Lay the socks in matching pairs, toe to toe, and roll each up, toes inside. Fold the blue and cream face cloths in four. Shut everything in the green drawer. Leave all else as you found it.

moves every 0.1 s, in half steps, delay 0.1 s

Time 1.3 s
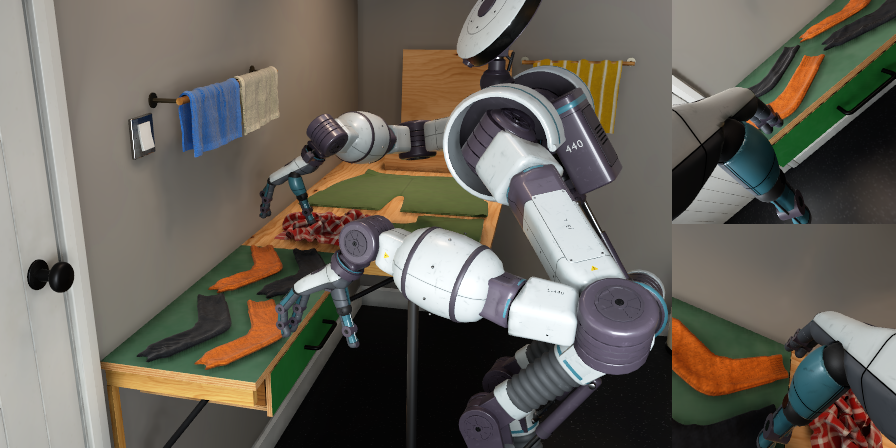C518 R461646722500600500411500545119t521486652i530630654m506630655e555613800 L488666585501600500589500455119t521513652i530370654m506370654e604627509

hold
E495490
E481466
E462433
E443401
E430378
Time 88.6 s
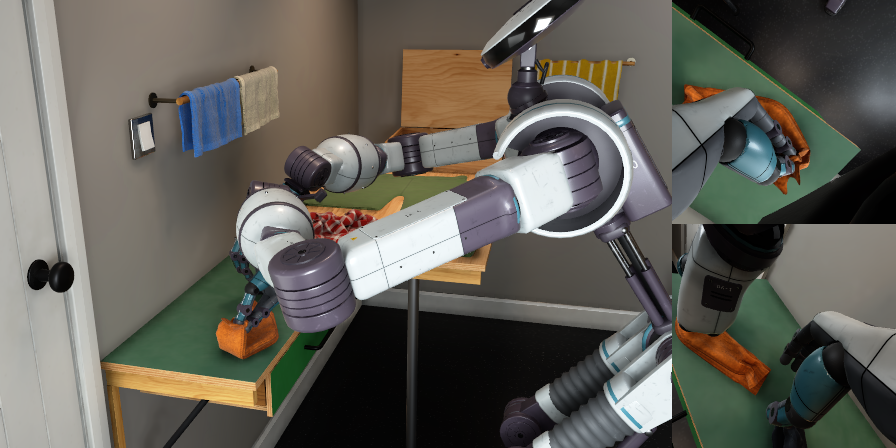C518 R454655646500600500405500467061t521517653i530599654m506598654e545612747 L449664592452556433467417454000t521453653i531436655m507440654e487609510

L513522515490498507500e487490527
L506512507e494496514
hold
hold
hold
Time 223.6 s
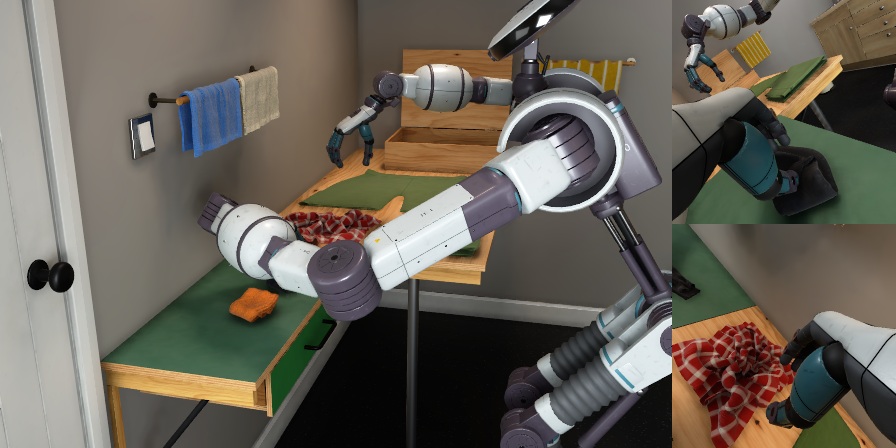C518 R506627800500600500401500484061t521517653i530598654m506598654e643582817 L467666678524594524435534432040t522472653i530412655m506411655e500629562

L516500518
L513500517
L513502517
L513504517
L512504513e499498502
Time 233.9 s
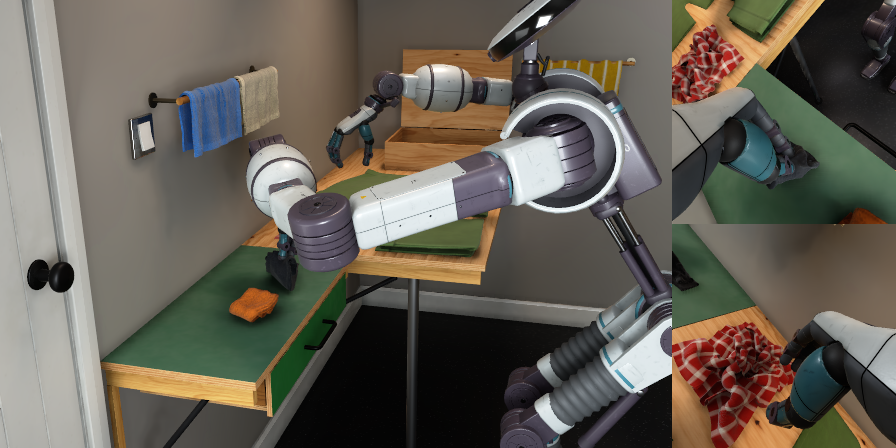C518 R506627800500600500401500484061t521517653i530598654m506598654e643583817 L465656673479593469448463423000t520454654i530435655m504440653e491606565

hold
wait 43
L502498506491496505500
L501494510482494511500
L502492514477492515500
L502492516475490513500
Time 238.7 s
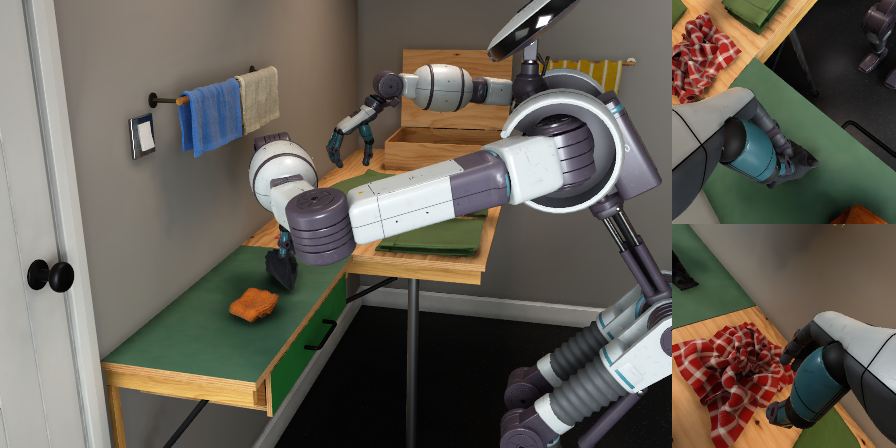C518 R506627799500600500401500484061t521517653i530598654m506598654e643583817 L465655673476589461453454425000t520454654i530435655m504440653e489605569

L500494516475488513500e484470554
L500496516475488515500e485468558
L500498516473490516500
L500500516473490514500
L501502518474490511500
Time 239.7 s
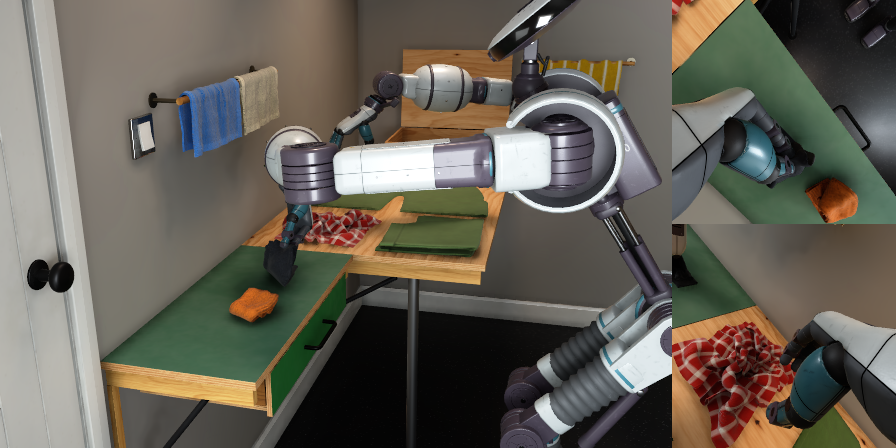C518 R506627800500600500401500484061t521517653i530598654m506598654e643583817 L465654681472548417483413455000t520454654i530436655m504441653e484586606

L499508517476492509500e508462573
L498510515479492508500e510478564
L498504509489494505500e506494536
hold
hold
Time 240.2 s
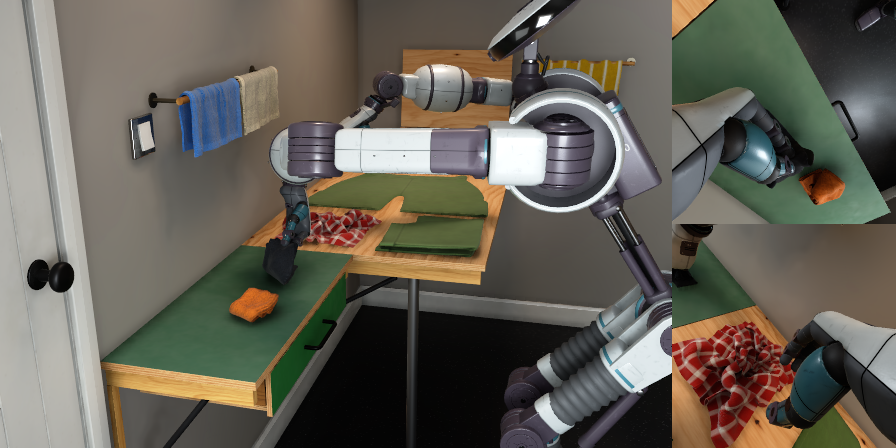C518 R506627800500600500401500484061t521517653i530598654m506598654e643583817 L464655684475534409491406468000t520454654i530436655m504441653e485581619

hold
hold
hold
L498506507498500501500
L493512512498498501500
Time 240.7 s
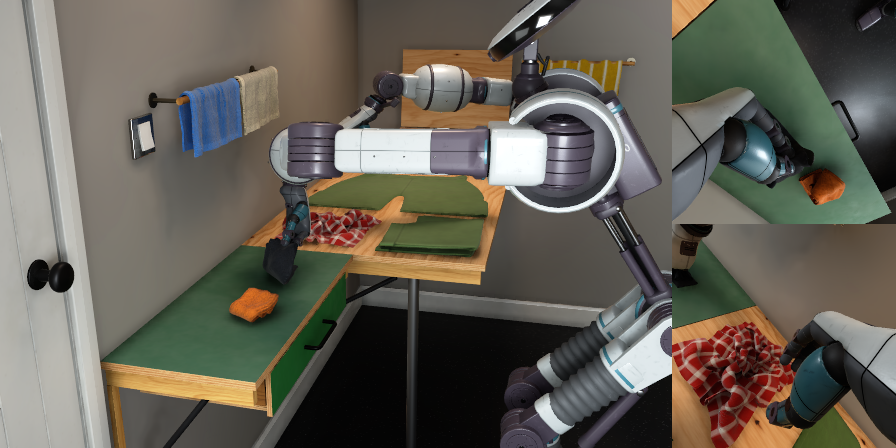C518 R506627800500600500401500484061t521517653i530598654m506598654e643583817 L464655684474534409491406468000t520454654i530436655m504441653e486581620

L494514514498496501500
L493516512
L493518510500498500500
L491518507502498501500
L493518504504498501500
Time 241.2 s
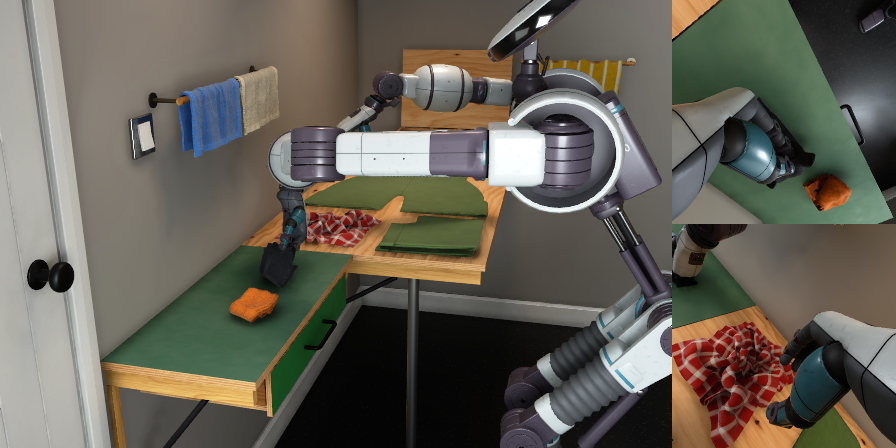C518 R506627800500600500401500484061t521517653i530598654m506598654e643583817 L462659687477533408492406468000t520454654i530436655m504441653e487584624

L495518504506498498500
L494520502508498498500
L496520501
L498516501504500499500
L498510501504500499500
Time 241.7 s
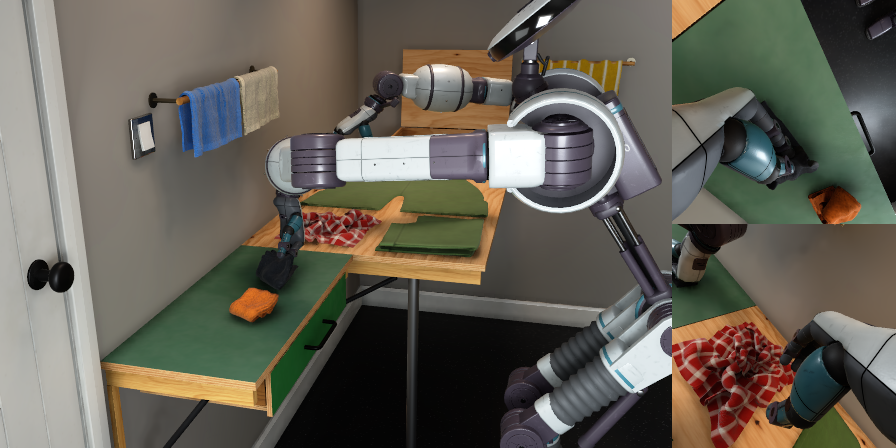C518 R506627800500600500401500484061t521517653i530598654m506598654e643583817 L461665688479538410491408463000t520454654i530436655m504441653e487588623

hold
L500502500
hold
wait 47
L499502504504498499500
L498504507508498498500
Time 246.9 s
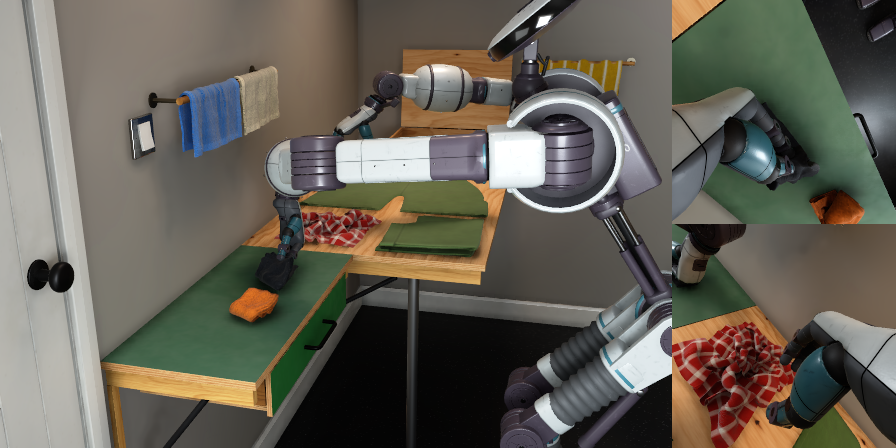C518 R506627800500600500401500484061t521517653i530598654m506598654e643583817 L461666688479539411491408462000t520454654i530436655m504441653e486589622

L498506507508500498500
L500506506508500498500
hold
hold
hold
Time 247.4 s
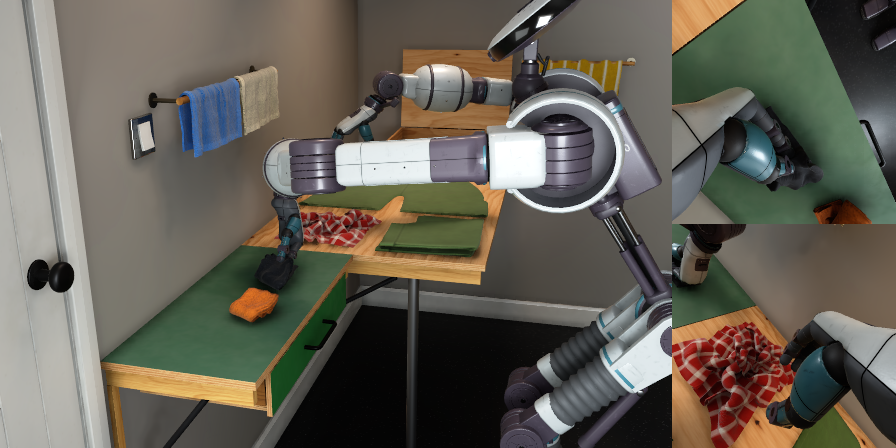C518 R506627800500600500401500484061t521517653i530598654m506598654e643583817 L461667689481545413490411456000t520454654i530436655m504441653e486589621

hold
Lt505465485i499523490m503507496
Lt503481492i500510495m502498499
L500498500t502499498i500494499m501488501
L500496500t501506499i500486501m501485501
Lt501508500i499487499m501485501
L500498500t500508501m501490501
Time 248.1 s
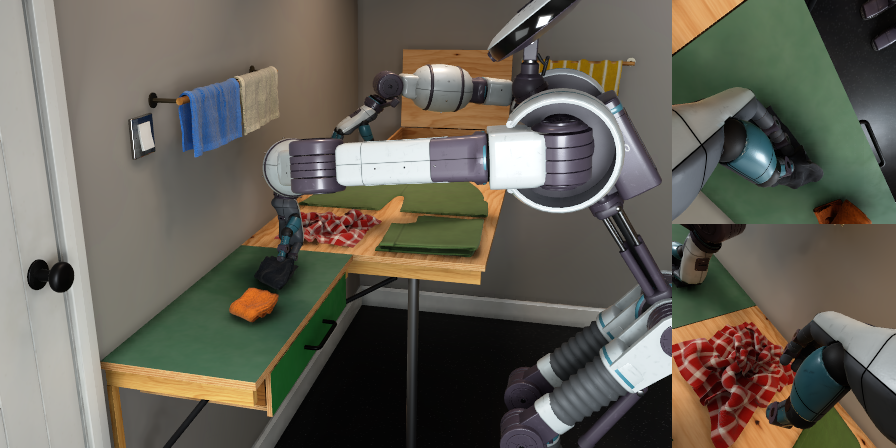C518 R506627800500600500401500484061t521517653i530598654m506598654e643583817 L461667689480545413490411456008t521456653i530427655m506428654e486589621

Lt500503500i500499499m500497500
Lm500501500
hold
Li500501500
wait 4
L504498515504500501500
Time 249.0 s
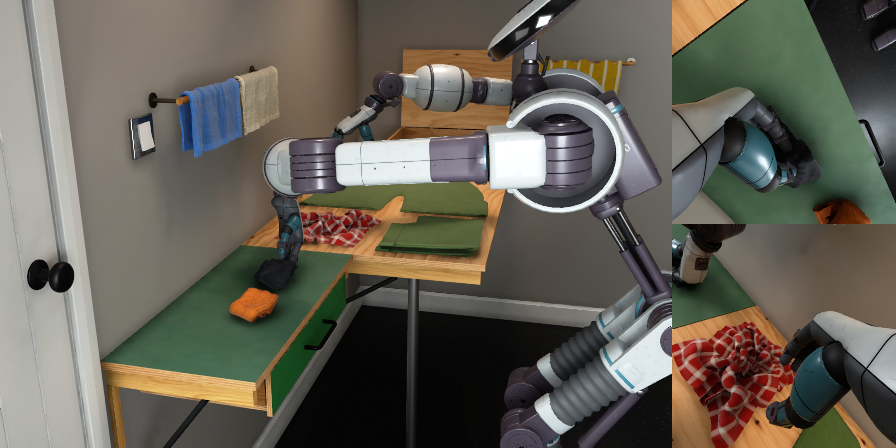C518 R506627800500600500401500484061t521517653i530598654m506598654e643583817 L461666689480545413490411456016t521460653i530423654m506423654e486589621

L508492529510500499500e501492510
L507484533516500498500
L505476526520500497500
L504468515523502494500
L500460508527502492500
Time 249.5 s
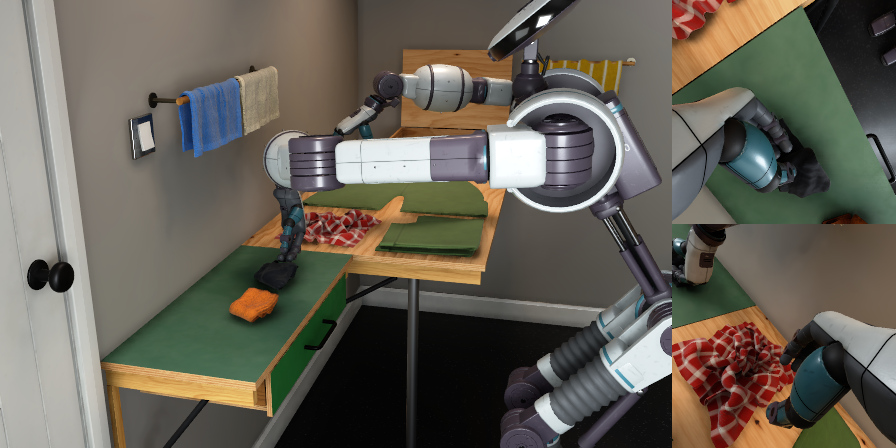C518 R506627800500600500401500484061t521517653i530598654m506598654e643583817 L463662697481558421487419443016t521460653i530424654m506423654e486587618

L499462502529502494500
L499468498527502494500
L499476496527502492500
L498482492527502492500e495502439
L496486487527504492500
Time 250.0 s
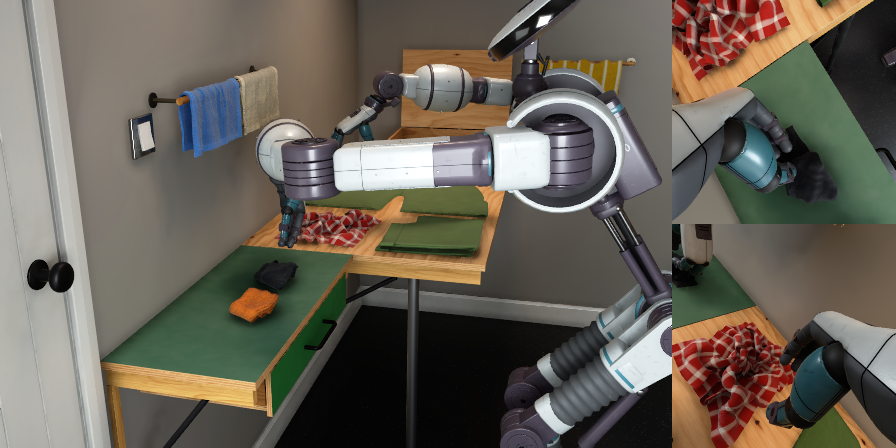C518 R506627800500600500401500484061t521517653i530598654m506598654e643583817 L463655698484578439481437424016t521460653i530424654m506423654e484587602

L495486481527504492500
L493488475526504491500
L492490471526502491500
L493492467525502493500
L492496463525504493500
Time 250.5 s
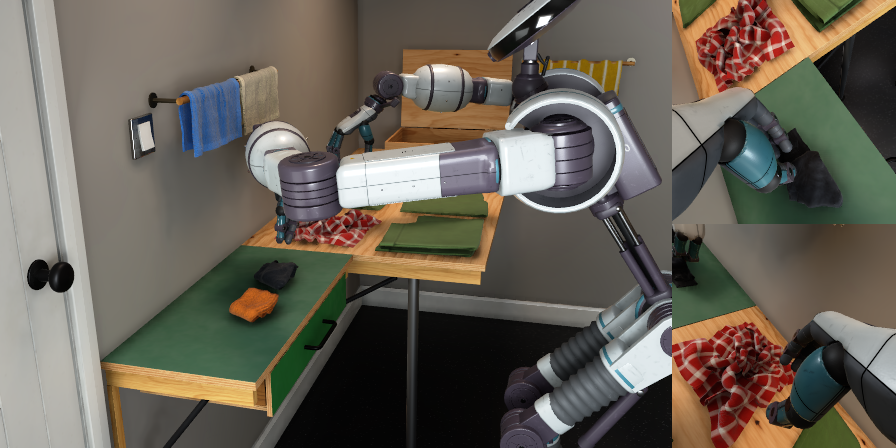C518 R506627800500600500401500484061t521517653i530598654m506598654e643583817 L461652692489591461474460412016t521460653i530424654m506423654e485592582

L490496463525504493500
L492498465521502492500
L494498479511502495500
L498502494
L501500502500500500500e499492498
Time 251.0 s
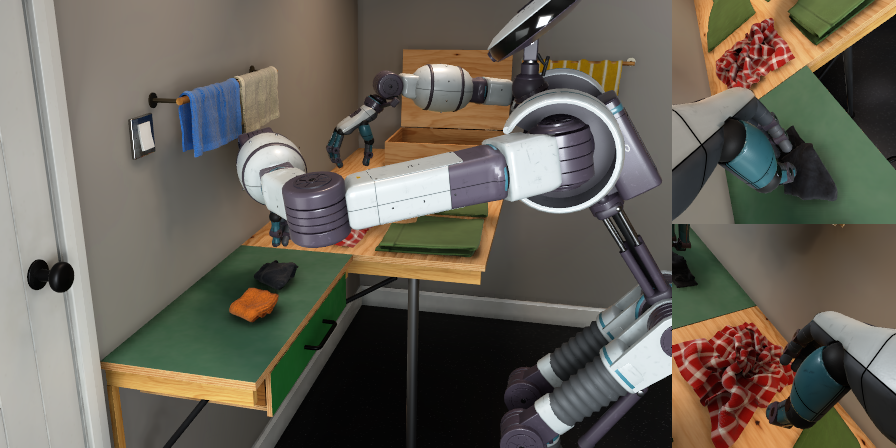C518 R506627799500600500401500484061t521517653i530598654m506598654e643583817 L460652686492597476471475408016t521460653i530424654m506423654e487597570

hold
hold
hold
hold
L493502483512504497500t500505500i500495500m500495500
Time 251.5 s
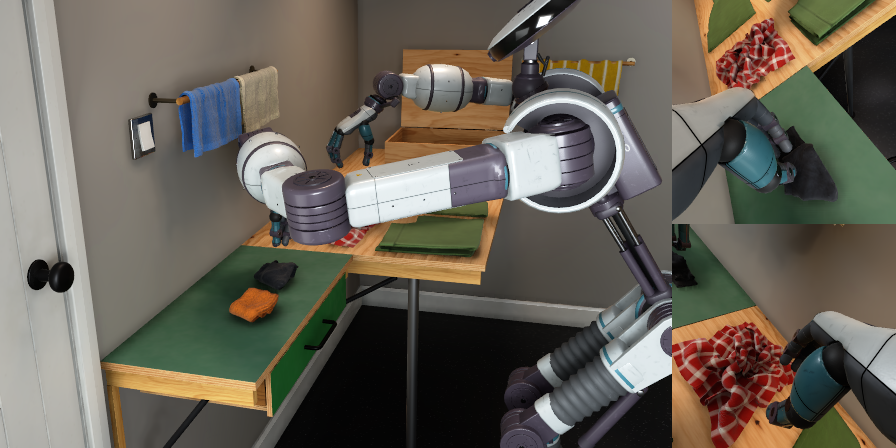C518 R506627799500600500401500484061t521517653i530598654m506598654e643583817 L460652686492597476471474408016t521460653i530424654m506423654e487596570

L487504468521506492500t500508500i500492500m500492500
L482508459526506491500t500511500i500489500m500489500
L483512463526508491500t500511500i500489500m500489500
L485516469526508491500t500511500i500490500m500490500
L489518476524508489500
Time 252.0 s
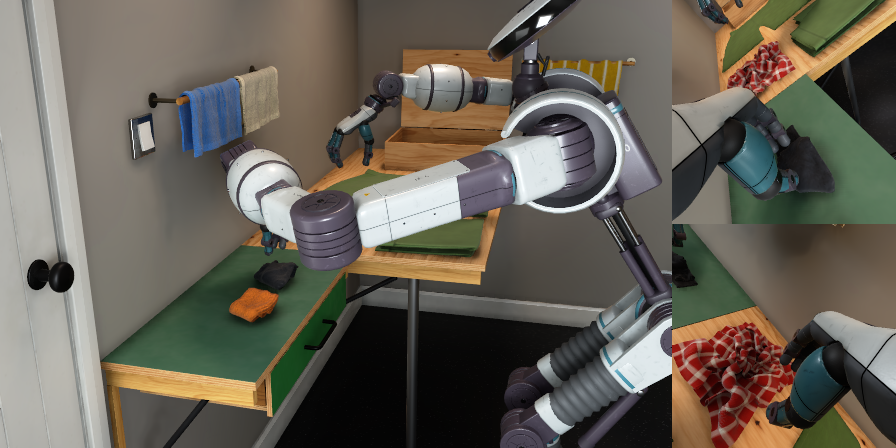C518 R506627799500600500401500484061t521517653i530598654m506598654e643583817 L457654678498600496464496407041t521473653i530411654m506411654e492603558

L490522480524508489500
L491526482524508491500e521538478
L494536485524506491500e520540482
L495542491524504489500
L498548494520502490500
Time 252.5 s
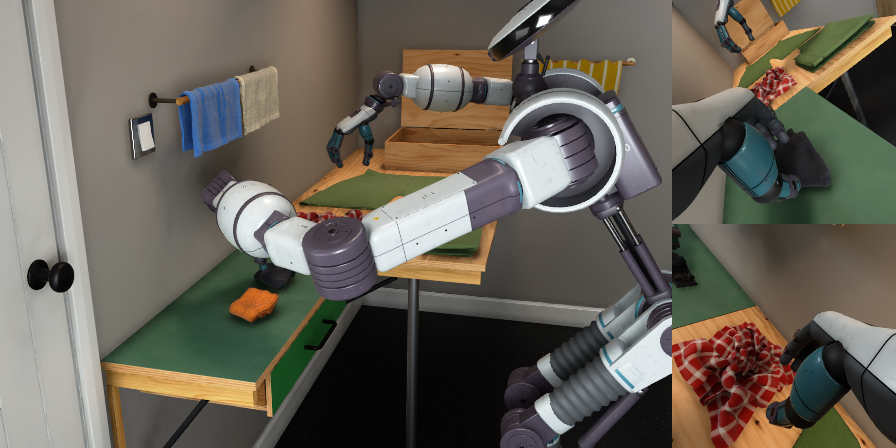C518 R506627799500600500401500484061t521517653i530598654m506598654e643583817 L455661675508598519459521411052t521478653i530406654m506406654e498614551

L497546497516502491500
L497536497511502495500
L499526498507500496500
L500512500504500499500
hold
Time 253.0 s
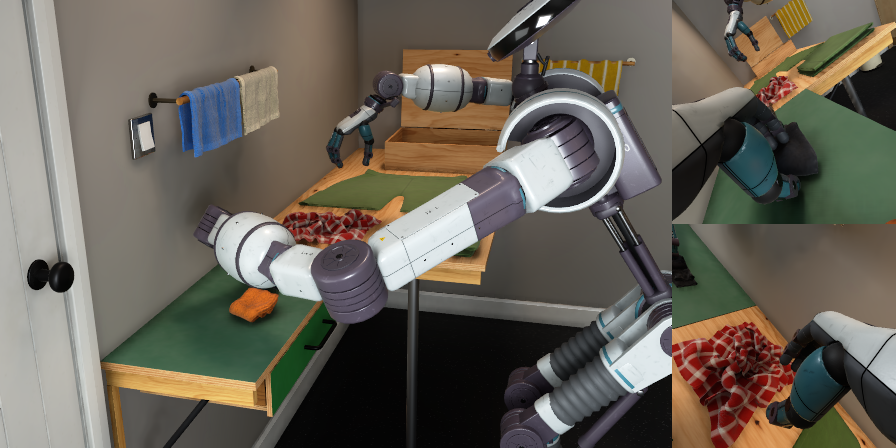C518 R506627800500600500401500484061t521517653i530598654m506598654e643583817 L455670675515594531459534415052t521478653i530406654m506406654e502625551

hold
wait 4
L500502500t500496500i500503500m500503500
L499502498t500494500i500504500m500505500
L499502498i500504500
L499502498t500496500i500504500m500505500
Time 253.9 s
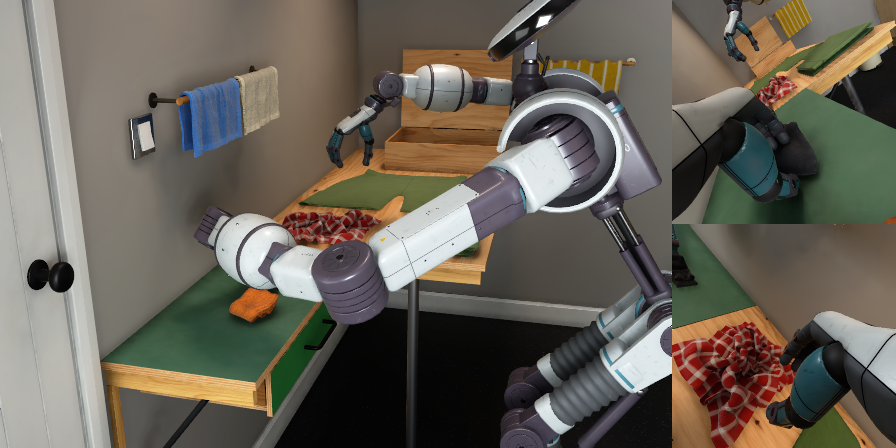C518 R506627800500600500401500484061t521517653i530598654m506598654e643583817 L454670674514594531459534415044t521474653i530409654m506409654e502625551

L499502498t500497500i500504500m500505500
L499502496t500497500i500504500
Lt500497500i500504500m500505500
L499502498t500497500i500504500m500505500
L498502499t500497500i500504500m500505500
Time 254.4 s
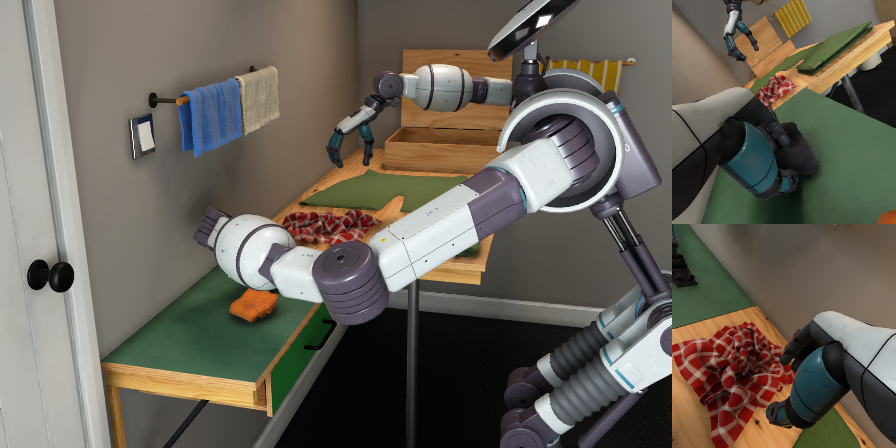C518 R506627800500600500401500484061t521517653i530598654m506598654e643583817 L454671674514594531459534415034t521470653i530415654m506416654e502626551

L498502499t500497500i500504500m500505500
L499502498t500497500i500504500m500505500
L499502498t500496500i500504500m500505500
L499502496t500496500i500504500m500505500
Lt500496500i500504500m500505500
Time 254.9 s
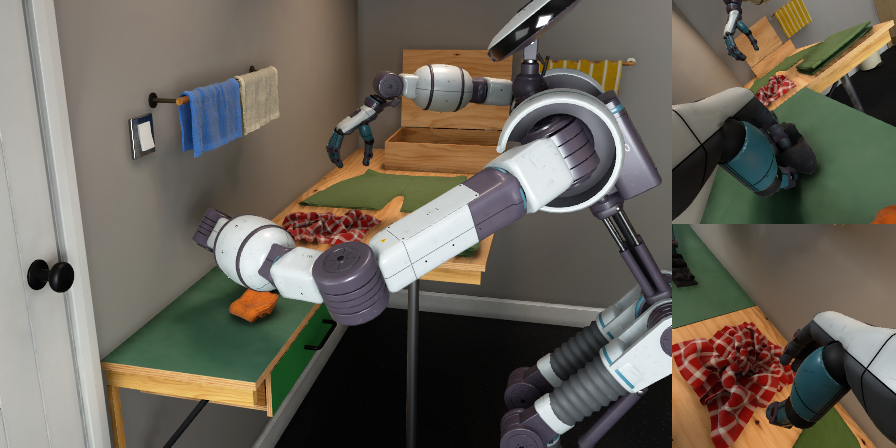C518 R506627800500600500401500484061t521517653i530598654m506598654e643583817 L454671673514594531459534415023t522465653i530421654m506423655e503626551

L499502498t500496500i500505500m500505500
L499502498t500496500i500505500m500506500
L498502499t500496500i500505500m500506500
L498502499t499496500i500505500m500506499
L499502498t499496500i500505500m500506499e498492499
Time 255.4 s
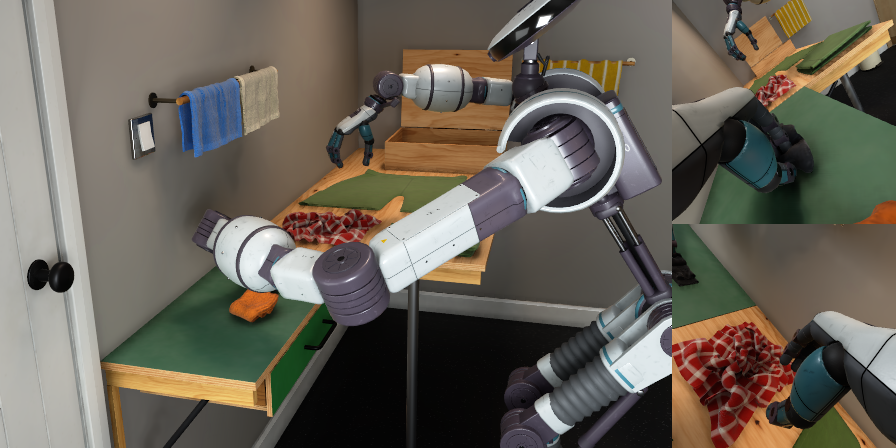C518 R506627800500600500401500484061t521517653i530598654m506598654e643583817 L454672673515594531459534415011t522460653i530427655m506431655e503626551

L499502498t500495500i500506500m500506499
L499502498t500494500i500506500m500506500
Lt500494500i500507500m500506500
Lt500492499i500508499m500502499
Lt501489497i500509497m500505497
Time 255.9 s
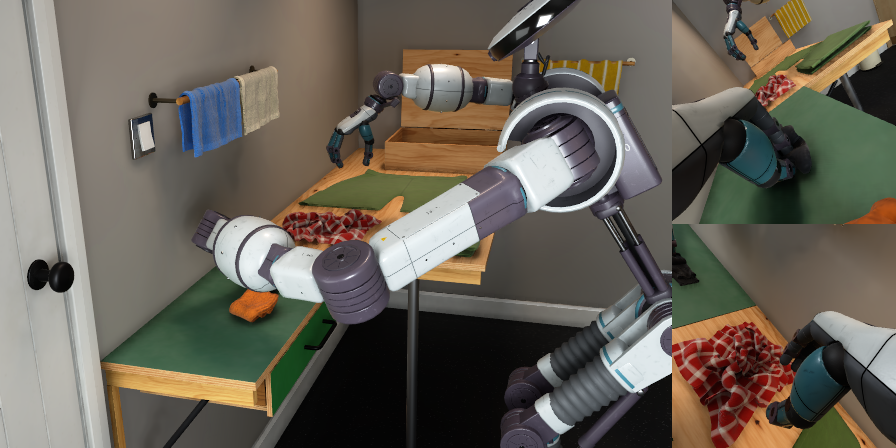C518 R506627800500600500401500484061t521517653i530598654m506598654e643583817 L454672672514594531459534415003t521458654i530433656m506435656e502625550

Lt502475491i499517493m501511494
Lt504463485i499524489m501515493
Lt505459482i499524488m501515493
hold
Li500526488
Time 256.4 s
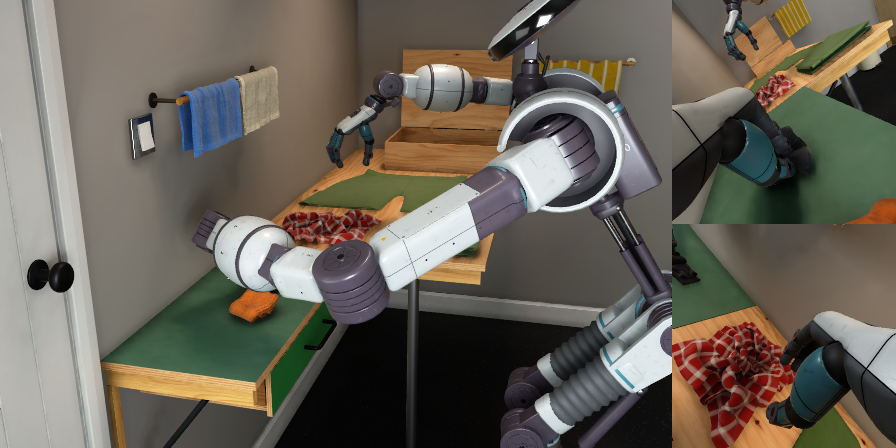C518 R506627800500600500401500484061t521517653i530598654m506598654e643583817 L454672672515594531459534415000t520456654i529436655m504439655e502625550

Lt505461483
hold
hold
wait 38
L498498501496500501500
L499494502492498502500
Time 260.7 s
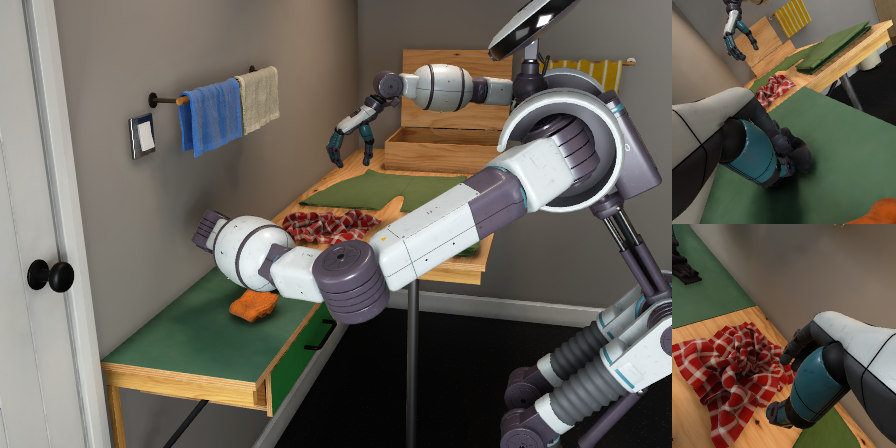C518 R506627800500600500401500484061t521517653i530598654m506598654e643583817 L454671672514594530459533415000t521455654i529435655m503439654e502624550

L500486506488498503500
L502482508485496506500
L504478513479496508500
L504476515476496509500
L505474517474494511500
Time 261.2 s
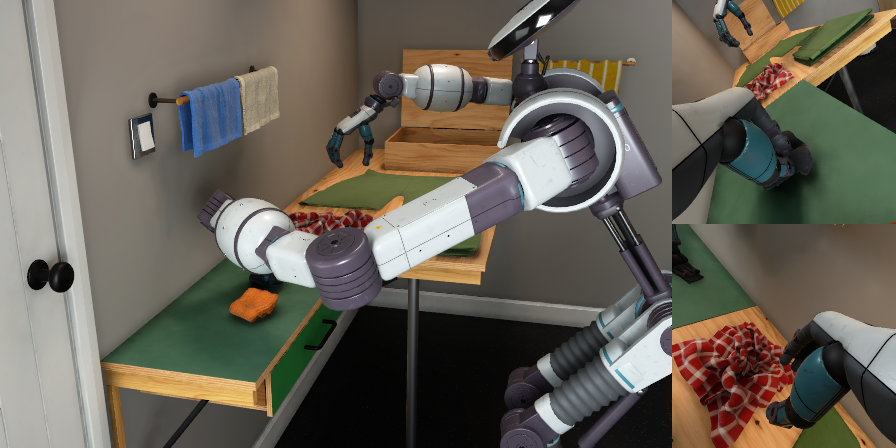C518 R506627799500600500401500484061t521517653i530598654m506598654e643583817 L454668674509598517460519410000t521455654i529435655m503440654e499619551

L505474519472494512500
L506476521472494510500e473450530
L504478522474494509500e472450535
L504480522474494509500
L506482523472494510500
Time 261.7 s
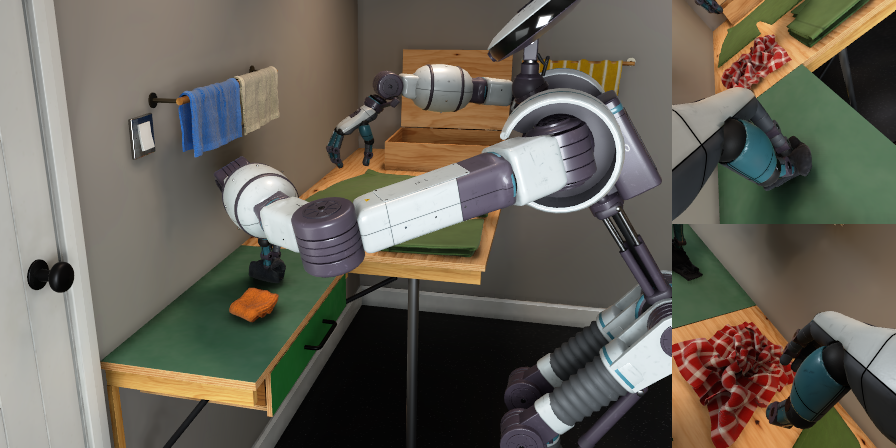C518 R506627800500600500401500484061t521517653i530598654m506598654e643583817 L454662678499600492465492407000t521456654i529436655m503440654e493607558

L505486524472494512500
L505490524472494512500
L505492524472494510500
L504494522474494509500
L504500522474494509500
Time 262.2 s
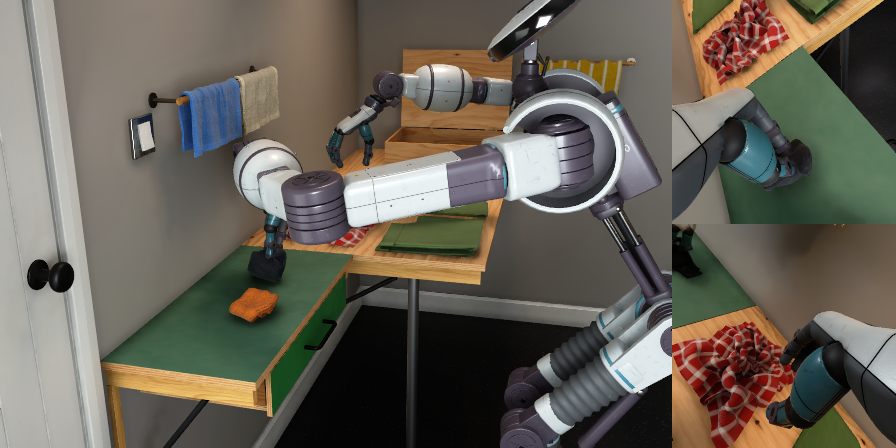C518 R506627800500600500401500484061t521517653i530598654m506598654e643583817 L455658683489592463473462412000t521456654i529436655m503440654e486595575

L506502521471494508500e487468566
L505502524471494508500e489468572
L503502524471494508500e492474575
L504504522471494506500e494478576
L504502522473496506500
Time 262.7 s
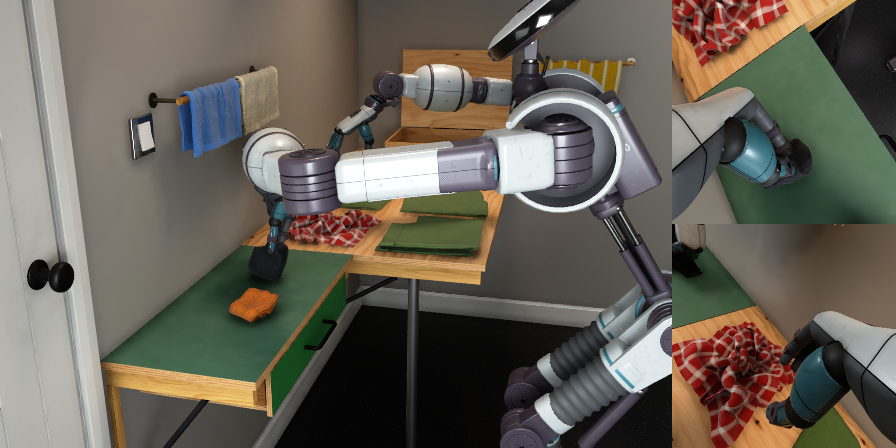C518 R506627800500600500401500484061t521517653i530598654m506598654e643583817 L456658688486580441481440422000t521456654i529436655m503440654e484589590

L503502520475496507500
L503502518477496506500
L501502510487498504500
hold
hold
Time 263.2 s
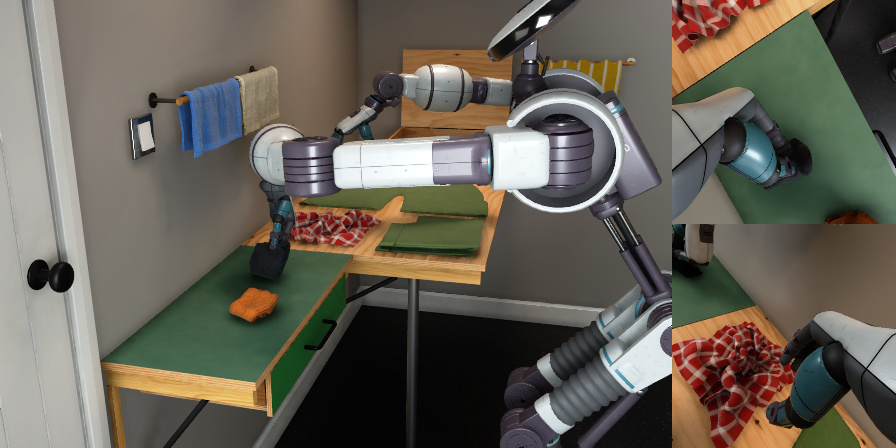C518 R506627800500600500401500484061t521517653i530598654m506598654e643583817 L456658691485567427486426434000t521456654i529436655m503440654e484586607

hold
hold
hold
L500500500498500501500
hold
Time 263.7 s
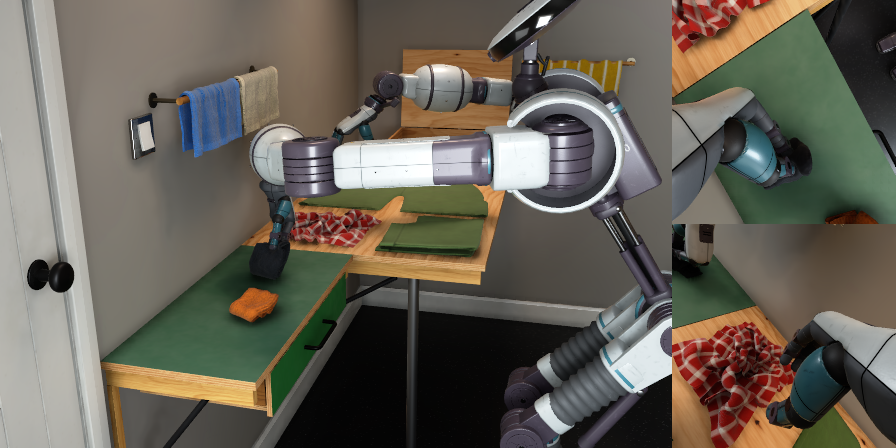C518 R506627800500600500401500484061t521517653i530598654m506598654e643583817 L456658691485567427486426435000t521456654i529436655m503440654e484586607

hold
hold
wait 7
L499502504494498502500
L498504509490498503500
L497506513487498504500
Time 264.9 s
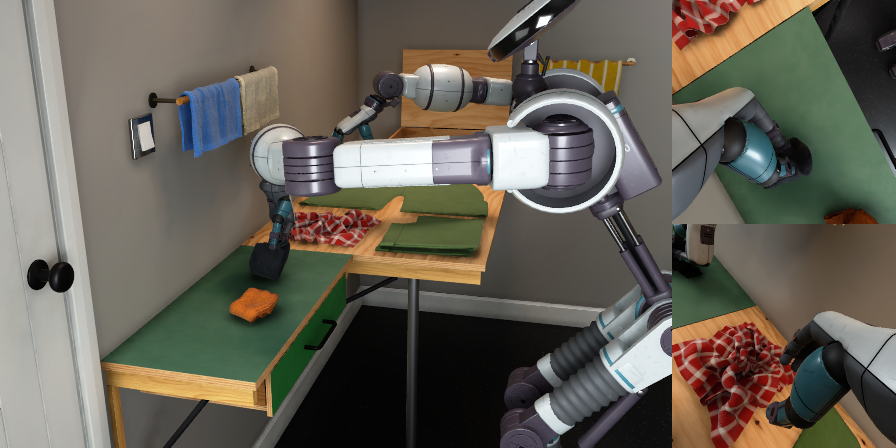C518 R506627799500600500401500484061t521517653i530598654m506598654e643583817 L456659692485564425487423437000t521456654i529436655m503440654e484586610

L494508514484498502500
L495512518484498502500
L495514518483498505500
L495514518483498505500
L495516520484498502500
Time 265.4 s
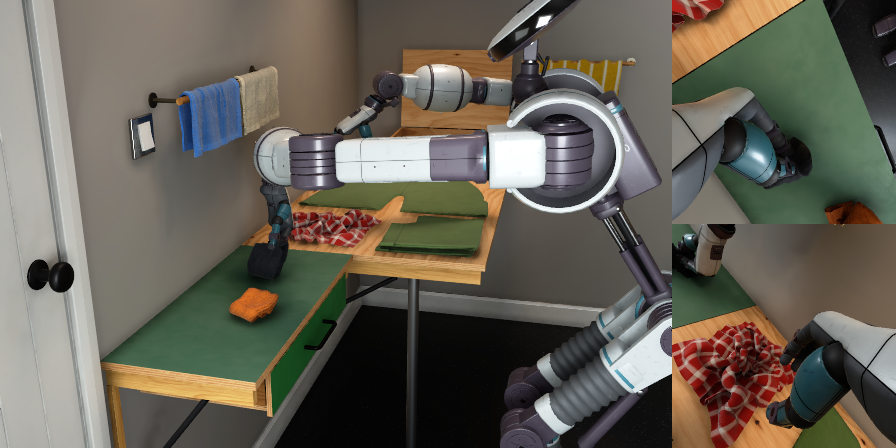C518 R506627800500600500401500484061t521517653i530598654m506598654e643583817 L455661695485552416491415448000t520456654i529436655m504440654e486587621

L495520520484498502500
L493524521487498504500
L494522516488500503500
L497516511492500502500
hold
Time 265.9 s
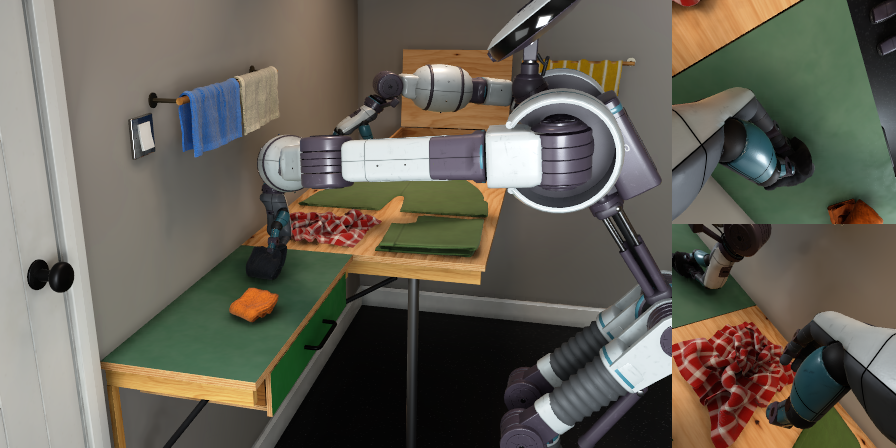C518 R506627800500600500401500484061t521517653i530598654m506598654e643583817 L453666700486541410494409460000t520456654i529436655m504441654e491591638

L501502502
hold
hold
hold
hold
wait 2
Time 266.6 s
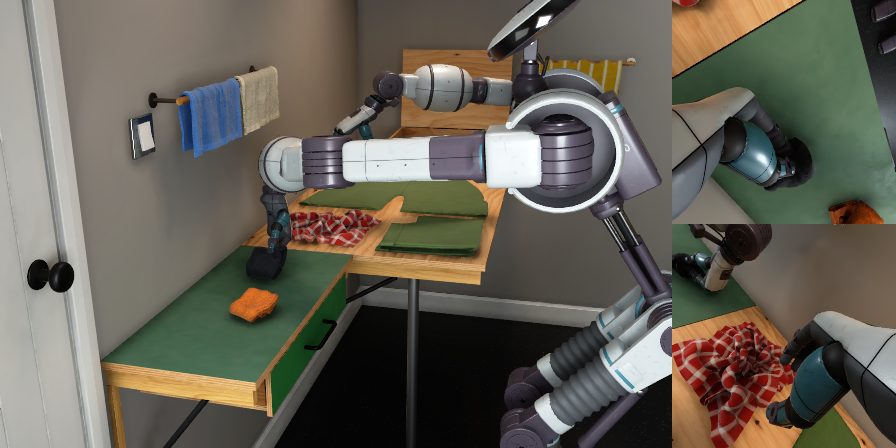C518 R506627800500600500401500484061t521517653i530598654m506598654e643583817 L453666700486541410494409460000t520456654i529436655m504441654e492592638

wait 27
L499502504502500499500
L498504509504500499500
L499506511504500499500
L499506511504500499500
hold
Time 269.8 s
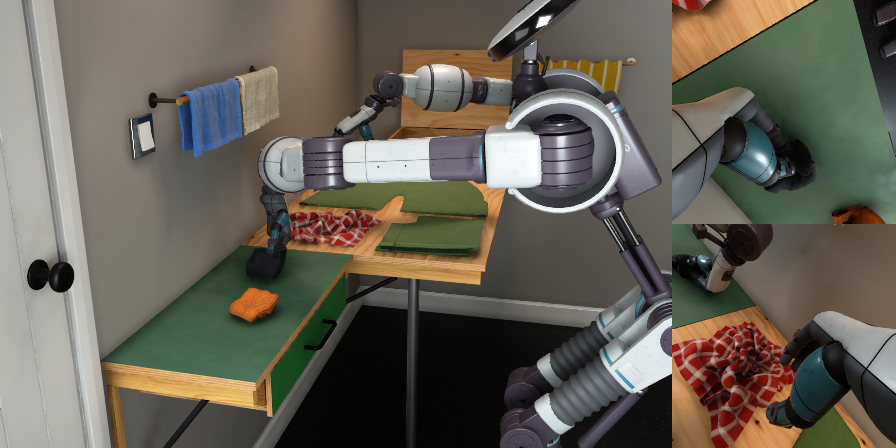C518 R506627800500600500401500484061t521517653i530598654m506598654e643583817 L453667702486543411494410457000t520456654i529436655m504441654e492592639

hold
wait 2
L501500502
Lt505464485i499522490m503508495
L501498502t503480493i500506497m502499498e501492502
L502496499t501499498i500492499m501487500
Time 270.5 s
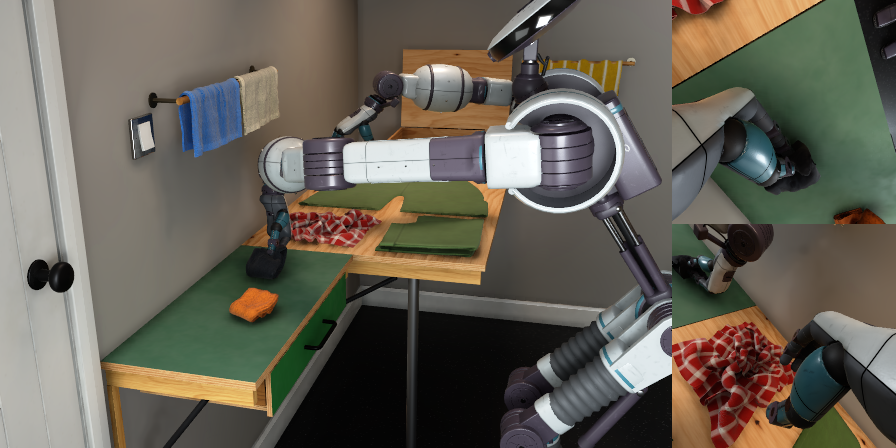C518 R506627800500600500401500484061t521517653i530598654m506598654e643583817 L453668703486544411493410457000t521456654i530436655m504440654e492592640

L502496499t500506499i499486500m501486500
L500496500t500508500i500486500m501485501
Lt500508500i500490499
L501498502t500503500i500498499m501496500
Li500502500m500501500
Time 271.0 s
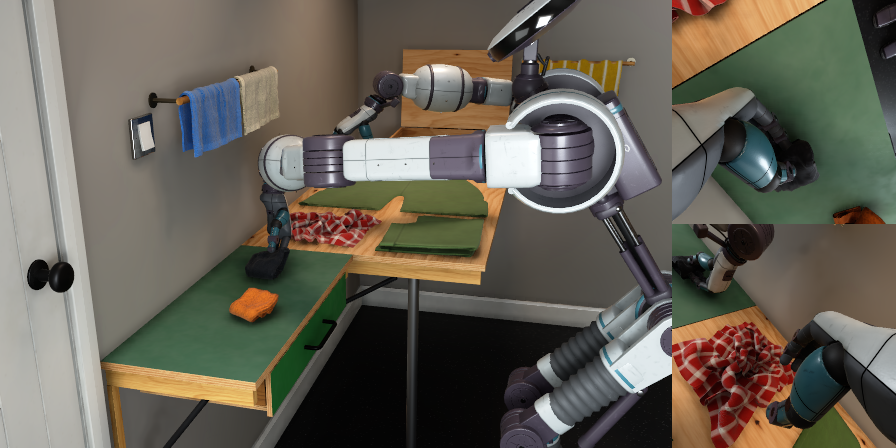C518 R506627800500600500401500484061t521517653i530598654m506598654e643583817 L453667703486544411493410457019t521461653i530421655m506422655e492591639

Lt500499501
hold
Lt500499500
hold
hold
L504498513504502499500
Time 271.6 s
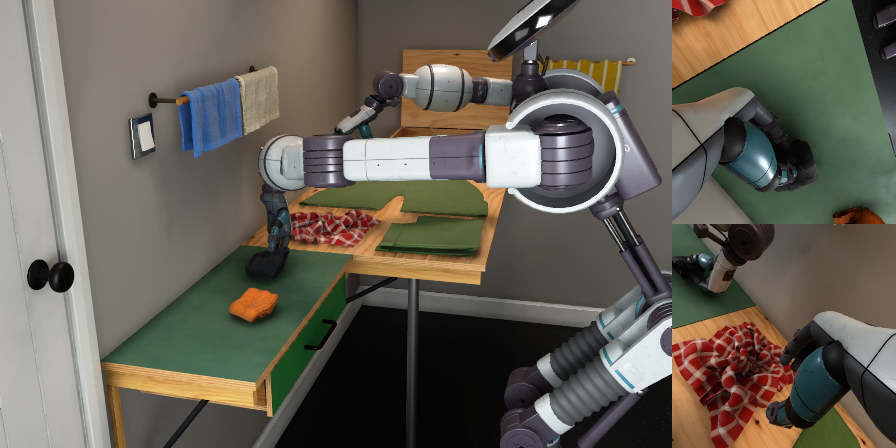C518 R506627800500600500401500484061t521517653i530598654m506598654e643583817 L453667703486544411493410457018t521461653i530422655m506423655e492591640

L509494526508502498500
L513484532514502498500e499504496
L516476529520504497500e492498477
L518470518522504496500
L521464507524504495500
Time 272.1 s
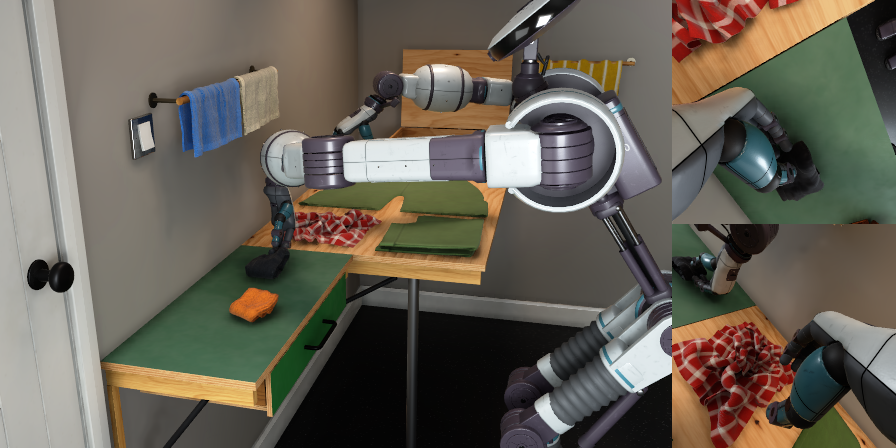C518 R506627800500600500401500484061t521517653i530598654m506598654e643583817 L456664710485553416491415448018t521461653i530422655m506423655e492591638

L520462498526502495500
L519466493526500495500
L515472487526498495500
L515476486526496495500
L515478481526494495500
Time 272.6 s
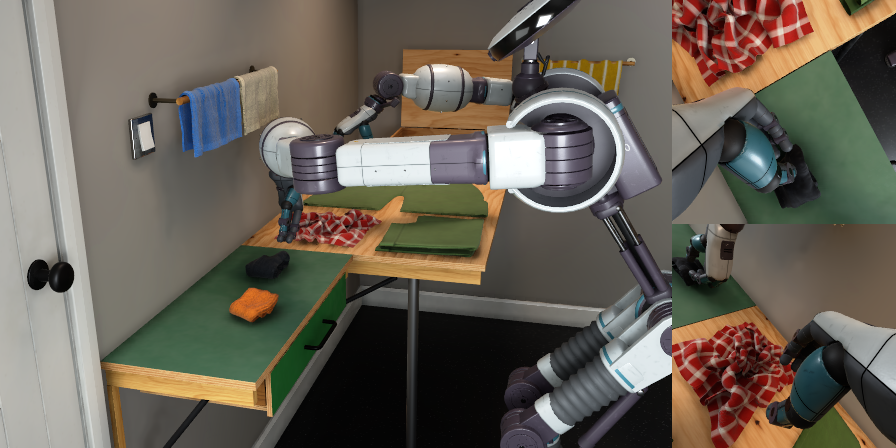C518 R506627800500600500401500484061t521517653i530598654m506598654e643583817 L462655710486573433486431428018t521461653i530423655m506423655e486589618

L516478477524494495500
L515480471524494495500
L514482469526494495500
L513486465526494495500
L512488461524494495500
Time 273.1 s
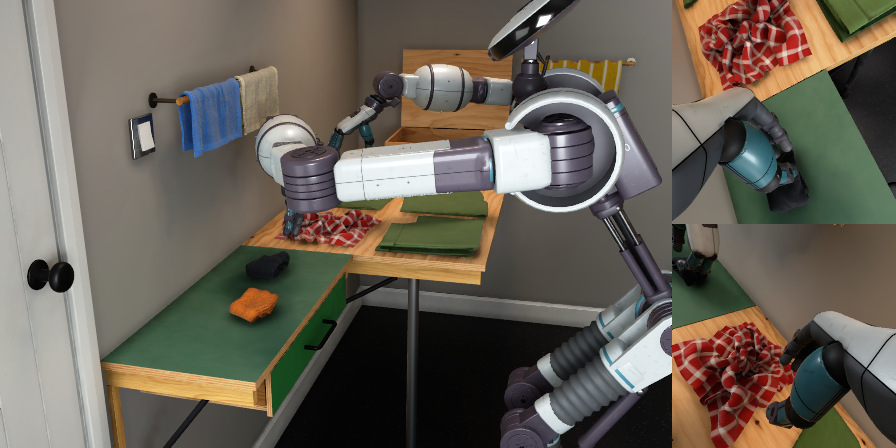C518 R506627800500600500401500484061t521517653i530598654m506598654e643583817 L466650704492587452488451414018t521461653i530423655m506423655e484593595

L511492459522494496500
L510494462520496497500
L506498478512498497500
L502500493
L501500502
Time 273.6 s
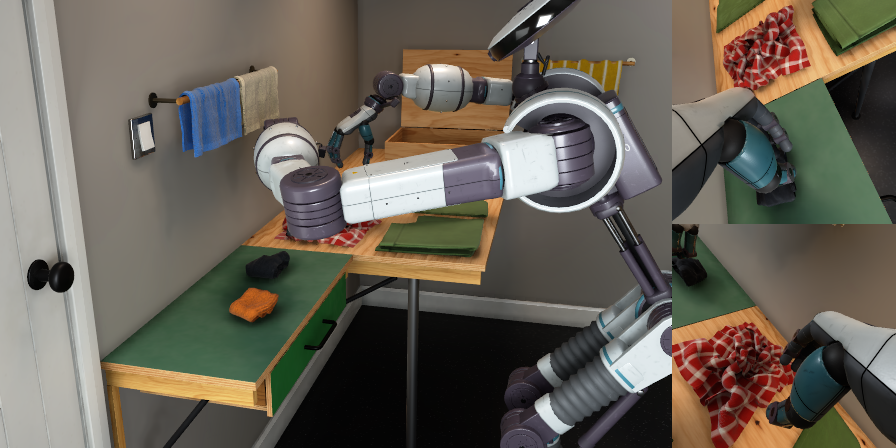C518 R506627799500600500401500484061t521517653i530598654m506598654e643583817 L469648696496594466490466406018t521461653i530423655m506423655e486597580

hold
R500498500
R499488498e500500500 L499490498e505518505
R500474500e499494498 L499474498e511526509
R500462500501500502500e499482498 L498460501e513514511
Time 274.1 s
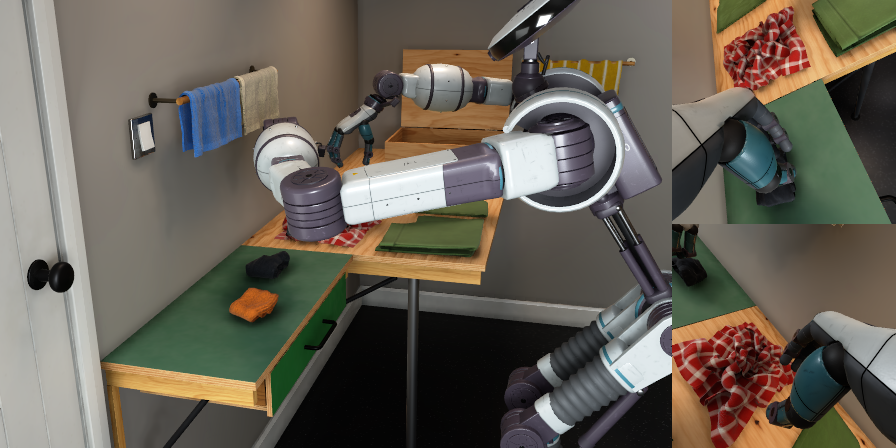C518 R506626799500600500401500484061t521517653i530598654m506598654e643583817 L469647696496594466490466407018t521461653i530423655m506423655e486599581

R500450500e499476498 L498450501501500502500e514502513
R500442500e498476499 L500444500e514492513
R500446500e497474497 L500446500e512482513
R500452500e497474497 L500452500e512478513
R500458500e499472496 L500460500e513476509
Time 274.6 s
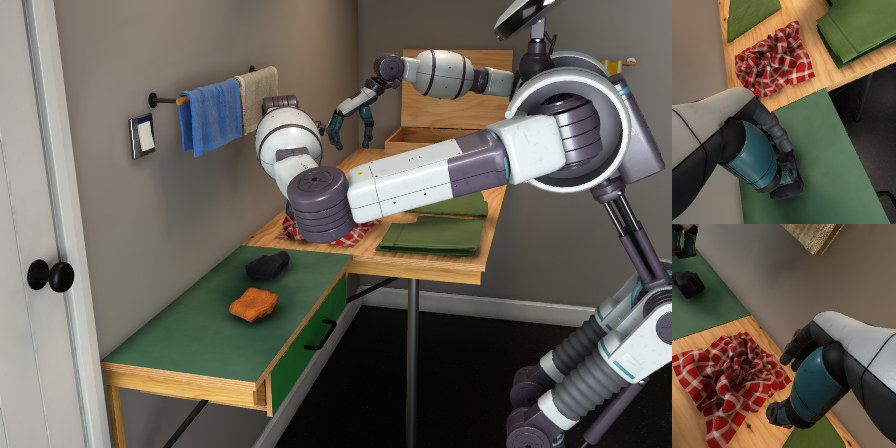C518 R506611800499600500401499484061t521517653i530598654m506598654e643575817 L469632696496594467491467406018t521461653i530423655m506423655e490597584

R500458500e499474496 L500458500e513474511
R500462500e499476496 L500460500e515476510
R500464500e498478494 L502464499e518480512
R500472500e498482494 L502474499e522484511
R500488500499500498500e498490492 L502488499499500498500e522492511
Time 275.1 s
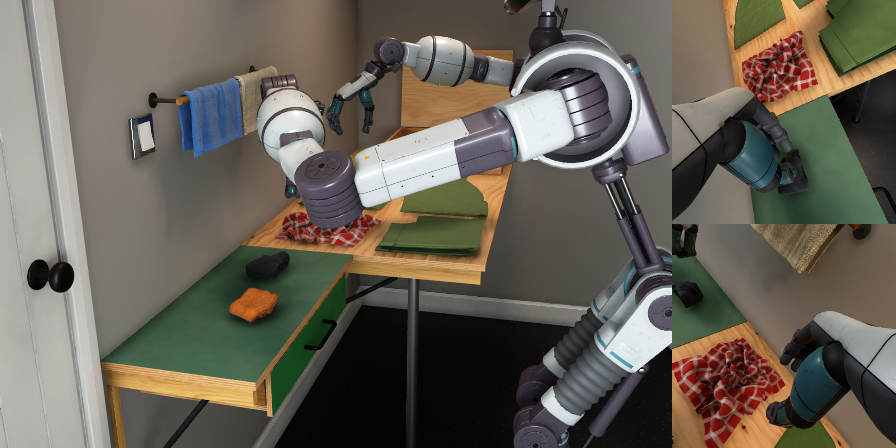C518 R506600800499600500401499484061t521517653i530598654m506598654e642569815 L469621696496594467490466406018t521461653i530423655m506423655e495591587

R500504500e496506495 L502504499e517510510
R500508500 L500510500
hold
L498492501
hold
